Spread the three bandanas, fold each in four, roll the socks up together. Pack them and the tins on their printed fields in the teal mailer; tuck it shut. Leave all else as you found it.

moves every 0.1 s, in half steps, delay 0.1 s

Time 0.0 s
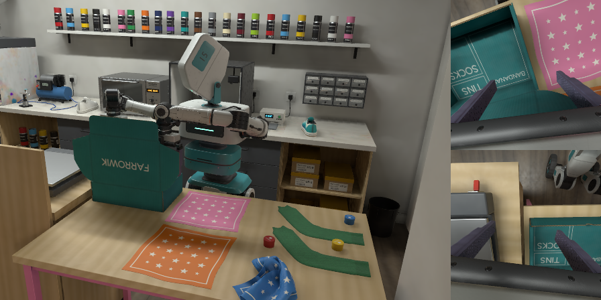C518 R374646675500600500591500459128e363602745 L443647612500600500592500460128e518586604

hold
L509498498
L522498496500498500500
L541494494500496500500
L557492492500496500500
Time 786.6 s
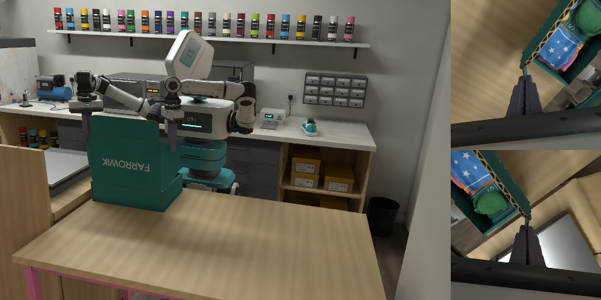C518 R359620628499600497414498449003e350571702 L452620604499600497448502586003e526562623

R509500506499520498500 L494502509498478501500
R509500506497520500500 L494502509497480502500
R509500506497522500500 L494502509497480502500
R509500506499520498500 L493502508500480503500
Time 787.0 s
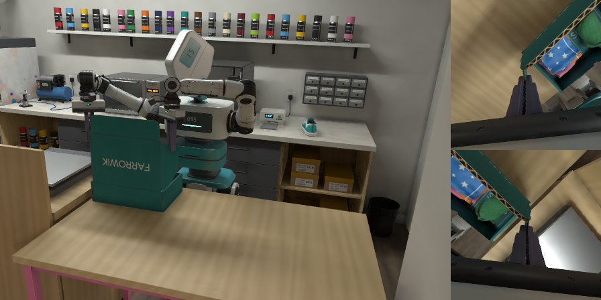C518 R361620629499600496407497464003e349571704 L451620606499600495435503576003e525560624

R509500506499520498500 L493502508500480503500
R509500506497522500500e503492510 L494502509497478502500
R511500504497522500500 L493502510497478502500
R511500504499520498500 L493502508497480502500
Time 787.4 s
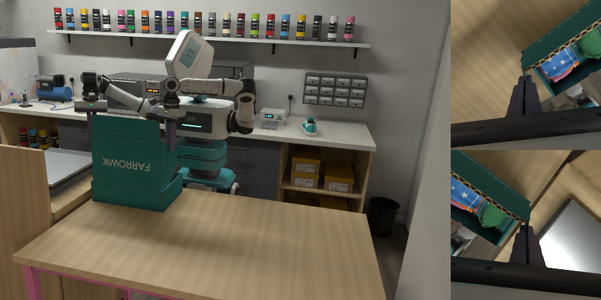C518 R363621631498600494402497479003e349571706 L450621608499600494424503565003e525559626

R511502504499520498500 L493502508497480502500
R511502504497520500500 L493502508498480504500
R511502504497520500500 L493502508498480504500
R510500503499520498500 L492502506497480502500e494486512
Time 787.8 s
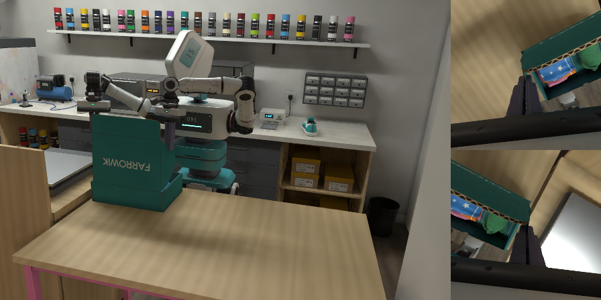C518 R365621632498600492400497494003e349570708 L449621610498600492415502553003e524557627

R510502503498520497500 L490502507497478502500e495484514
R511502504496522498500 L492502509498478504500
R511502504496522498500 L493502508498480504500
R510502503496520498500 L492502506498480504500
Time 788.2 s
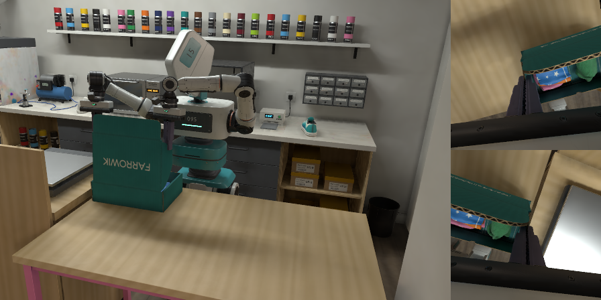C518 R367621632497599490401498510003e349570710 L447621612497599490408501538003e523554629

R510502503496520498500e494512502 L492502506497478502500
R510502503496522498500e493514500 L492502506497478502500
R508502501496520498500 L494502505498482504500
R507502502497514500500 L495502504498486504500
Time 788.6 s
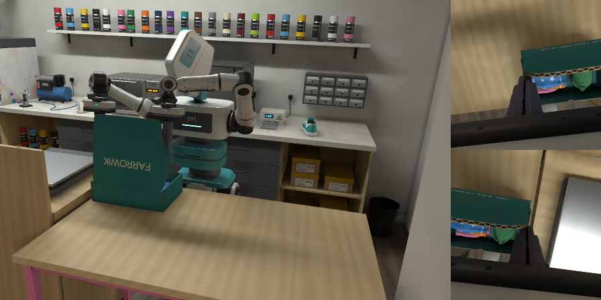C518 R369622633497599488403500526003e348572710 L445622614497599488403500523003e522553632

R503500500497508500500 L497502502498490501500
R502500499500504500500
hold
hold
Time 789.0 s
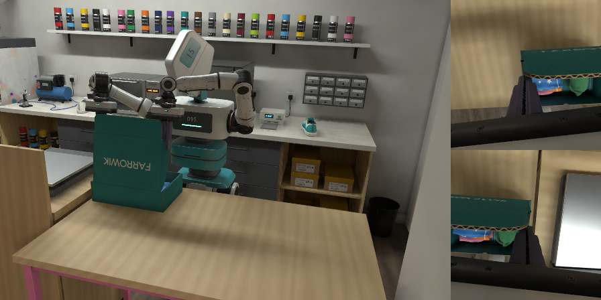C518 R370622633496599487405501533003e348572711 L445622614497599487401499516003e521552632

hold
hold
R500502503497500500500 L500502503497500502500
R502502506496500501500 L502504506494500502500
R502504506496502501500 L500504507494500502500
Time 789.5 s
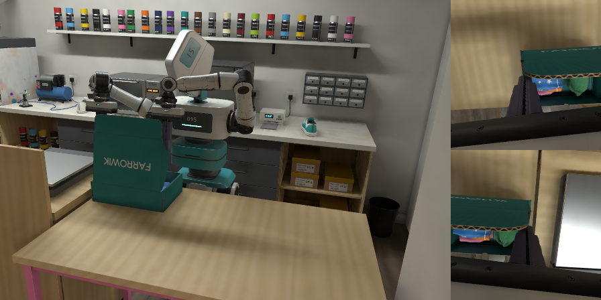C518 R371622634496599486405501532003e347572711 L445622615496599485401499517003e522552633

R502504506494502499500 L500504507494498502500
R502504509493500500500 L502506509494498502500
R502504509494500502500e490520513 L502506509494500502500
R503504508494502502500 L502506506494500502500
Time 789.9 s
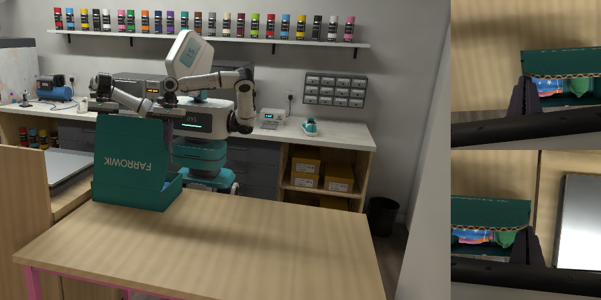C518 R371623635495598481405502532003e346574715 L445623617495598481401498516003e523550634

R502504506494502499500 L502506506494500502500
R500504507493500500500 L500506507494500502500
R502506509494500502500 L500506507494500502500
R502506509494500502500 L500506507494498502500
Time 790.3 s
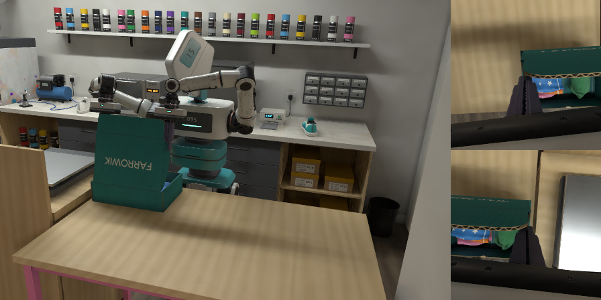C518 R371624637494597477406502533003e344578718 L446624618494597476401498517003e524549636

R503506508493500500500 L502506509494498502500
R502506506494502499500 L503506508494500502500
R502506506494502499500 L502506506494500502500
R502506506494500502500 L502506506494500502500
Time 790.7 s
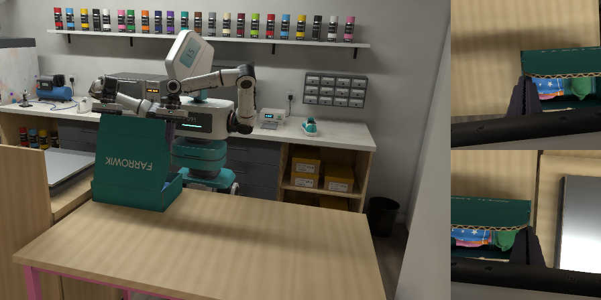C518 R372625639493596472406503533003e343581721 L446625620492596472401497517003e525547638

R500506507494500502500 L502506509494500502500
R502506506494500499500 L500506507494500502500
R502504506496500501500 L502506506496500501500
R501504504 L501504504496498501500
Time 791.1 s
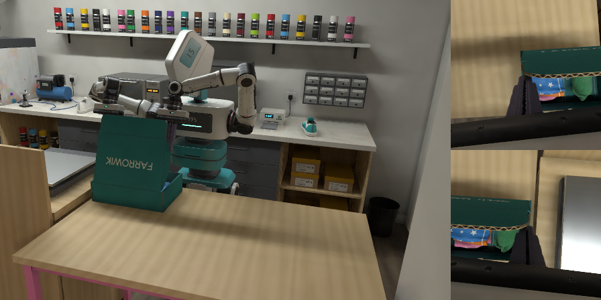C518 R372626640492594468405503533003e342584724 L447626622491594468402497517003e525546640

R501502502497500500500
hold
hold
hold
R499500498 L499500498 B499500500
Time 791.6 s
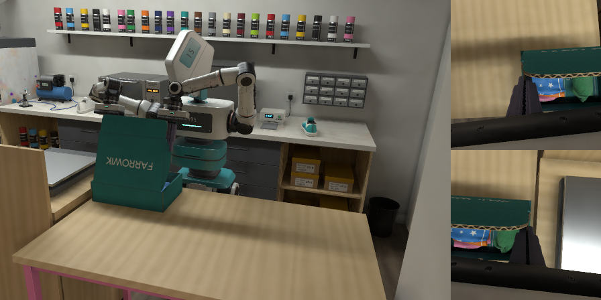C518 R372627641492594467405503532003e342586725 L447627622492594466401497517003e525545641

R499500496 L499500496 B498500500
R498500494 L498500494 B497500500
R498500491 L497500492 B496500500
R497500490 L497500490 B495500500
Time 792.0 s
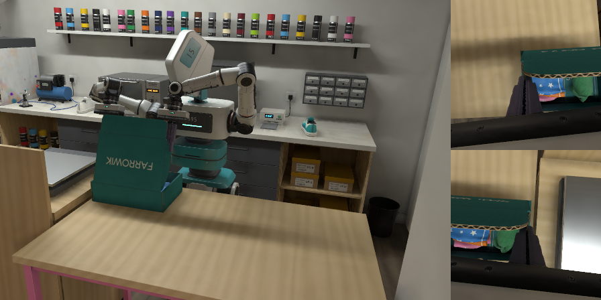C518 R372627641492594467405503532003e342585726 L447627622492594466401497516003e525545641

R497500487 L496500488 B493500500
R495500484 L495500484 B492500500
R495500484 L494500482 B491500500
R495500481 L493500480 B490500500
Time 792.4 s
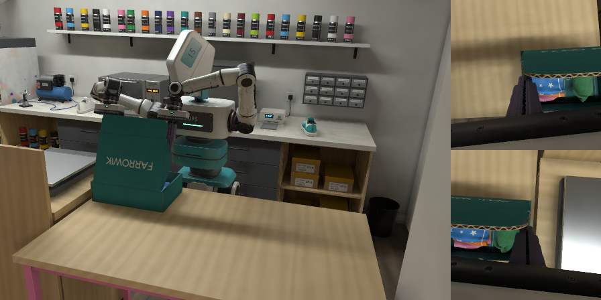C518 R372627641492594467405503532003e343584727 L447627622492594466401497516003e525546643

R494500479500502500500 L494500479 B489500500
R493500478 L493500478 B488500500
R492500476 L492500476e495502496 B487500500
R493500475 L492500473e492504496 B487500500
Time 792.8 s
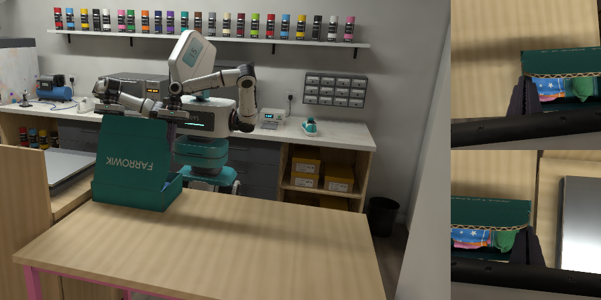C518 R372627641491594467406503533003e345582728 L447627622492594466401497516003e526547646

R492500473 L492502473e494506492 B486500499
R491500472 L491502472e494508492 B485500499
R491500472 L491502472 B484500500
R491500472 L491500472500500500500 B484500500
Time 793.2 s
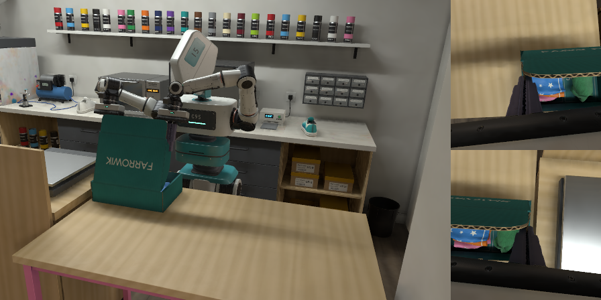C518 R372627641491594467406503533003e348580730 L447627622491594466401497517003e526549650

R491500469 L490500470 B484500500
R491500469 L491500469 B484500500
R491500469 L490500467 B484500500
R491500469 L490500467 B483500500
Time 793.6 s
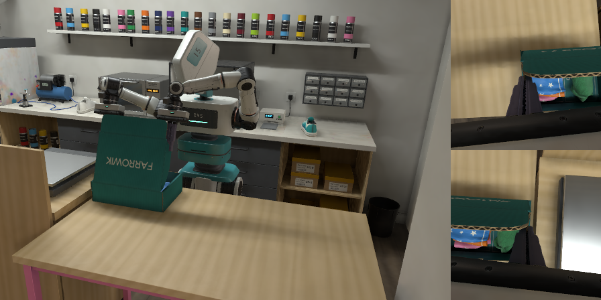C518 R372627641491594467406503533003e351578732 L447627622492594467401497517003e526551654

R491500469 L490502467 B483500500
R491500469 L490502470 B484500500
R491500469 L491500472 B484500500
R491500469e510488480 L491500469 B484500500
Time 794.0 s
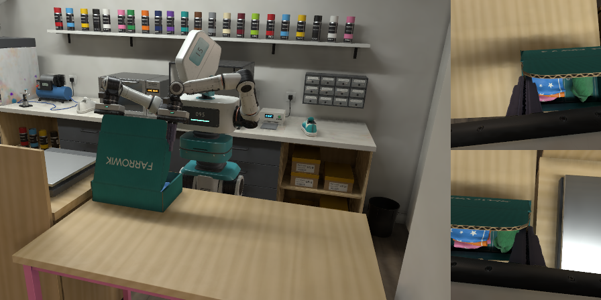C518 R372627641491594467406503533003e355576734 L447627622492594467401497517003e525554659

R491500472 L491500472 B484500500
R492500473 L491500472 B485500500
R492500473 L492500473 B486500500
R492500473 L492500473 B487500500
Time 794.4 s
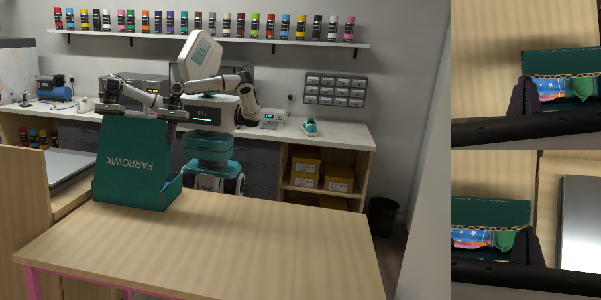C518 R373627642491594467406503533003e359574736 L447627622492594467401497517003e525557664

R493500475 L493500475 B487500500
R493500478 L493500478 B488500500
R494500479 L494502479 B489500500
R494500479 L494500479 B490500500
